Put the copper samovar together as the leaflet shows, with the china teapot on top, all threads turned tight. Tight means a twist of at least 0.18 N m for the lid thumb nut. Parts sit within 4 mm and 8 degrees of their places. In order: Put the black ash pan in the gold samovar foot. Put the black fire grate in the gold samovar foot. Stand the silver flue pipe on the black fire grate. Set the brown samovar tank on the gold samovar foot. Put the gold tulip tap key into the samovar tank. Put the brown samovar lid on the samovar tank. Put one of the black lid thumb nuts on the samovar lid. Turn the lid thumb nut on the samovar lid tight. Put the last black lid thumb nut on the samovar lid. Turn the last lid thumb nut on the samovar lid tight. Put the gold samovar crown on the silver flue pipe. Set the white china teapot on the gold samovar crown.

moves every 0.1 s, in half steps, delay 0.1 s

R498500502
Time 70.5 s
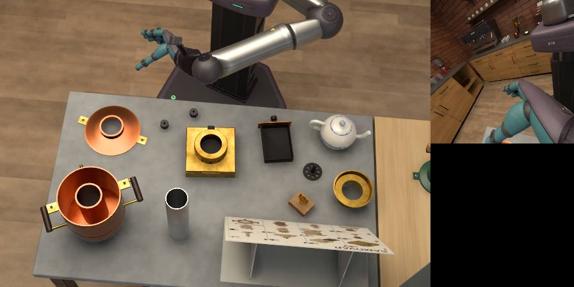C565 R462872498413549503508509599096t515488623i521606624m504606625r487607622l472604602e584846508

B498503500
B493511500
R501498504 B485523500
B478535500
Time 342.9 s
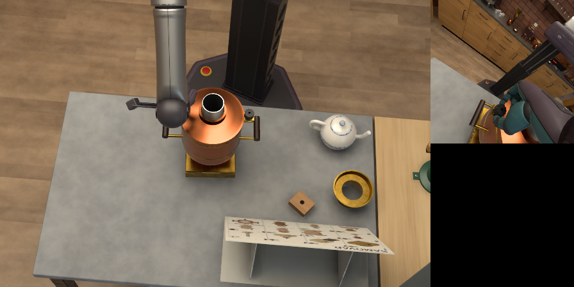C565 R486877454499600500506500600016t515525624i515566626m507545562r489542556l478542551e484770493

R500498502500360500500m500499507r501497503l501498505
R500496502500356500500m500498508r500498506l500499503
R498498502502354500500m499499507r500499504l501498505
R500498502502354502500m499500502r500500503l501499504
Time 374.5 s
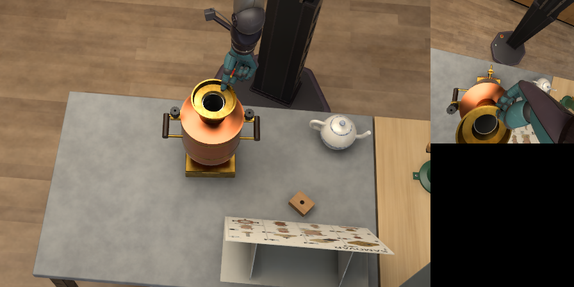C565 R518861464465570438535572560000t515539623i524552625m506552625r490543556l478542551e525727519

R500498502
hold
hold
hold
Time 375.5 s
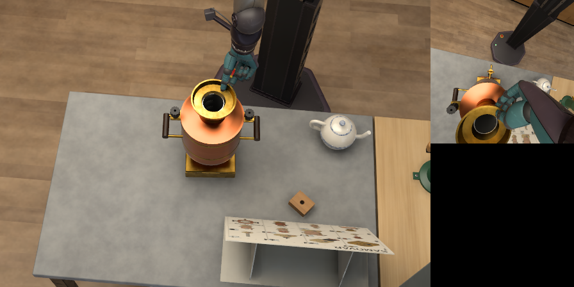C565 R519861464465570438535572560000t516538624i524553626m506553625r490543556l478542551e525727519

Rt499490500i500512500m500512499r500499502l500500501
Rt499486500i499515499m500514500r500497503l501497503
Rt499489500i500511499m501510500r500498506l501498505
Rt500497501i500504500r500499504l501499503
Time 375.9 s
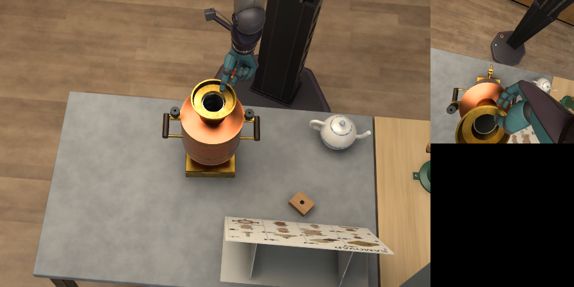C565 R519861464465570438535572560024t515527624i524566625m506565625r490541558l478540553e525727519

Rl501500502
Rr500500502l500501503
hold
Rr500500502l500500503
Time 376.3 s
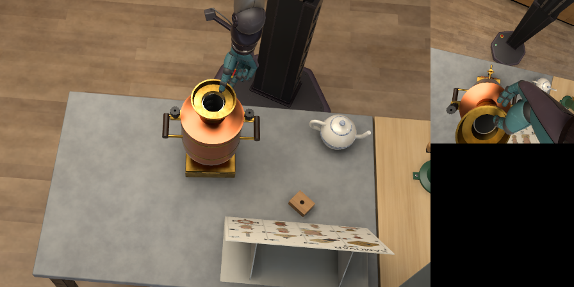C565 R519861464465570438535572560026t515526625i524567626m507567625r490541562l478540557e525727519

Rr500500502
Rr500500502
Rr500500502l501500501
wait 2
R507478515
R513460526
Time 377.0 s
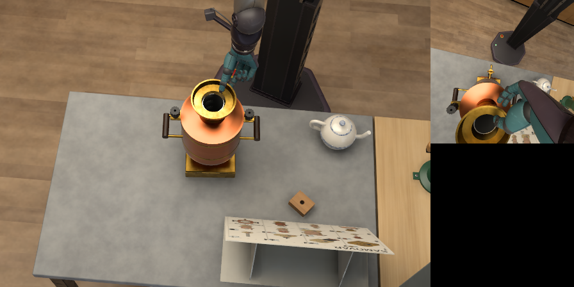C565 R519861464465570438535572560026t515526625i524567626m507567625r490540566l479540559e525727519

R520446535
R523448537500496502500
R526462530501486504500
R526482522503476508500
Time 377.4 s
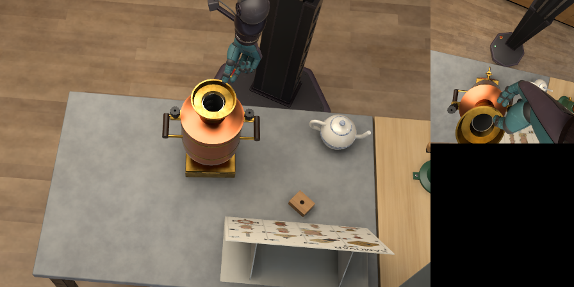C565 R521854468465570438535572560026t515526625i524567626m507567625r490540566l479540559e528722525

R531500515506466509500
R536512510506458513500
R538522508507452515500
R538526506507450515500
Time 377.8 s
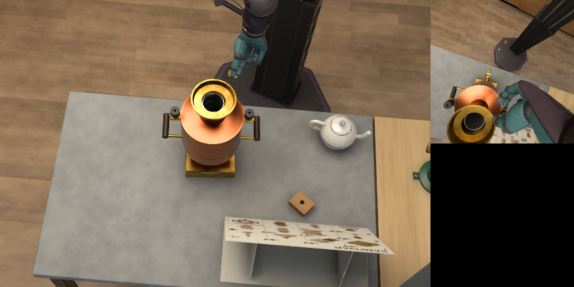C565 R525853470471570434522572566026t515526625i524567626m507567625r490540566l479540559e531720527

R537528504507448515500
R537530504507448515500
R537530502505448515500
R537530504505448515500
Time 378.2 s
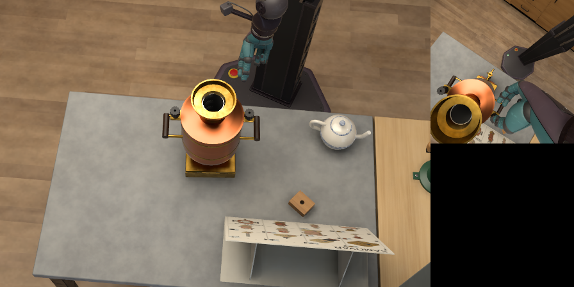C565 R532858470485570430494570571026t515526625i524567626m507567625r490540566l479540559e536722519

R537530504505448515500
R537530502505448515500
R537530502505448515500
R537532502504448513500
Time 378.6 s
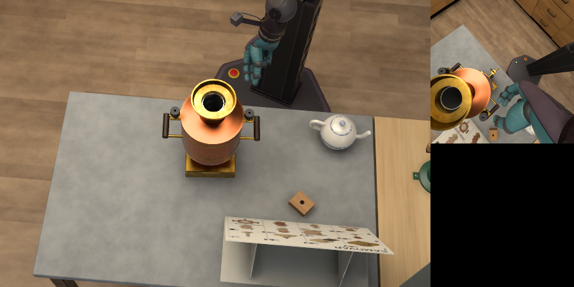C565 R538862470497571430473567569026t515526625i524567626m507567625r490540566l479540559e541723513

R537530502502448514500
R535532502502448514500
R536530500500448514500
R536530500500448514500
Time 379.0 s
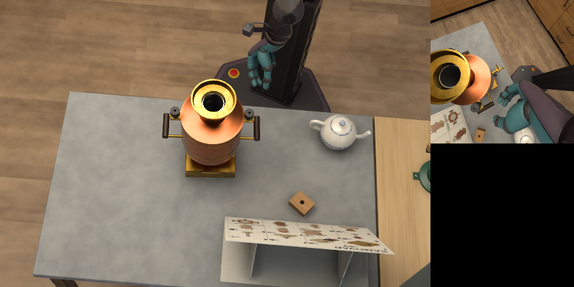C565 R544867470511573432450563559026t515526625i524567626m507567625r490540566l479540559e544727506

R536530500500448514500
R536530500500448514500
R538530499500448512500
R538532499498448513500
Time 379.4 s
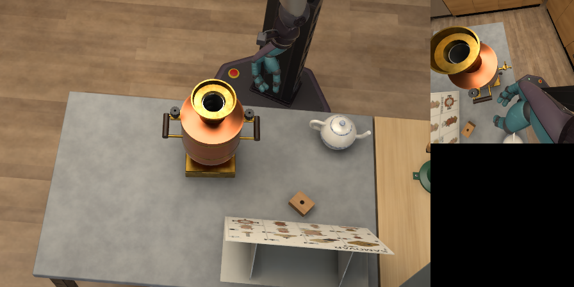C565 R550872470523575438431558543026t515526625i524567626m507567625r490540566l479540559e543732500

R538532499498448513500
R536532500496448513500
R538530499496446513500
R538530499496446511500
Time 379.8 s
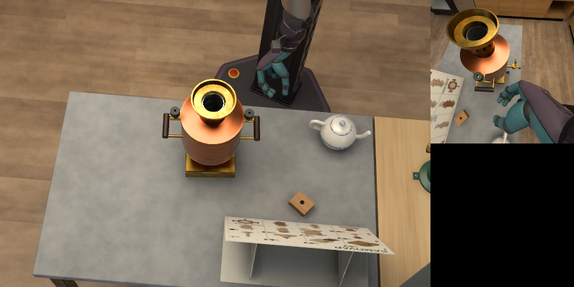C565 R556877470535576445418553522026t515526625i524567626m507567625r490540566l479540559e542739494

R538530497496446511500
R536530498494448511500
R538532497494448511500
R538532499494448511500
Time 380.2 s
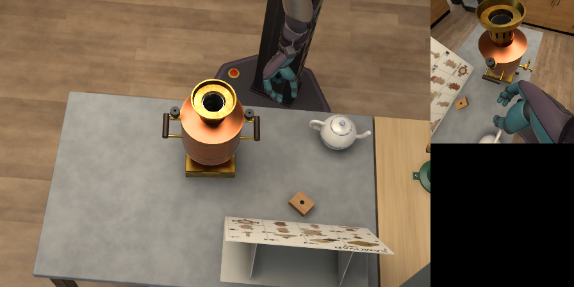C565 R562882469544578455412548497026t515526625i524567626m507567625r490540566l479540559e542745489

R538532499492448510500
R538532499492448510500
R538532497492448510500
R540532497490448510500
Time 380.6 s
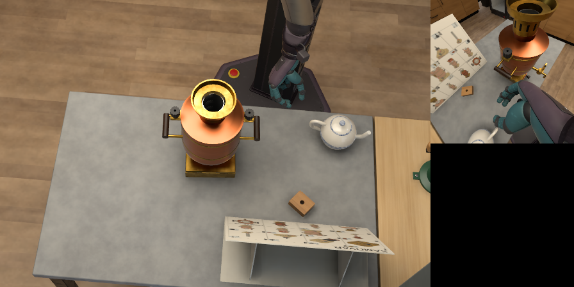C565 R569887469551579465414542471026t515526625i524567626m507567625r490540566l479540559e543753484

R540532499489448508500
R540532499489448508500
R540532499489448506500
R540532499487448506500
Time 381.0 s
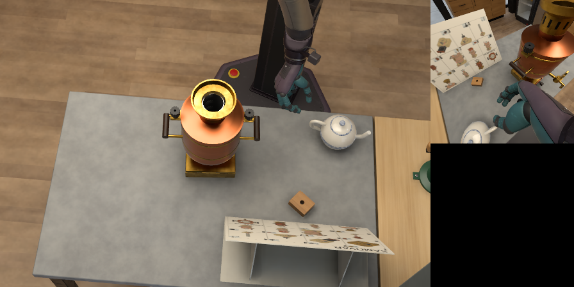C565 R575892469555580476424536446026t515526625i524567626m507567625r490540566l479540559e545760480

R540532499487448506500
R540530499485448507500e517546481
R540532499485448505500e517544481
R540532499485448505500
